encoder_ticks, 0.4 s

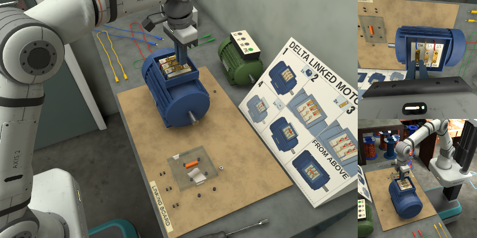R joints -27 30 72 1 78 -161, 600 273 255, 0 1 -100, -14 99 1, 9. Torso joints 402. Base. Camera 374 -309 754, 21 59 -78, 92 -39 -5
1746,2392,2864,2054,2932,211,9,402,0,0,2048

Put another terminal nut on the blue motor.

1746,2393,2867,2054,2928,211,0,402,0,0,2048
